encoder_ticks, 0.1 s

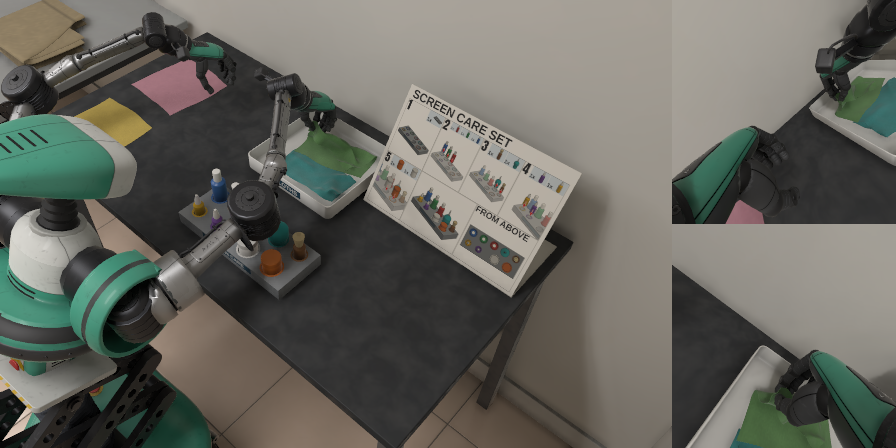R joints 124 13 -87 48 70 -69 42, 802 -83 66, 4 2 -100, 100 -6 4, 0, tips 16 42 123, 21 56 125, 4 55 124, -13 52 122, -28 54 109. L joints 129 43 -82 83 85 -68 27, 705 146 145, 8 -12 -99, -95 29 -11, 40, tips 14 -19 124, 21 -74 126, 4 -74 125, -13 -75 122, -28 -76 109. Torso joints 60. Base. Camera -159 -912 1124, 52 41 -75, 62 -78 1
3459,2198,1057,2596,2842,1259,2523,0,16,42,123,21,56,125,4,55,124,-13,52,122,-28,54,109,3520,2537,1117,2989,3020,1269,2359,40,14,-19,124,21,-74,126,4,-74,125,-13,-75,122,-28,-76,109,60,0,0,2048

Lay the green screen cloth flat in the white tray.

3457,2196,1063,2594,2856,1234,2514,0,16,45,121,21,53,124,4,55,124,-13,52,122,-28,54,109,3520,2537,1117,2990,3020,1269,2359,40,15,-20,124,21,-74,126,4,-73,125,-13,-75,122,-28,-77,109,60,0,0,2048
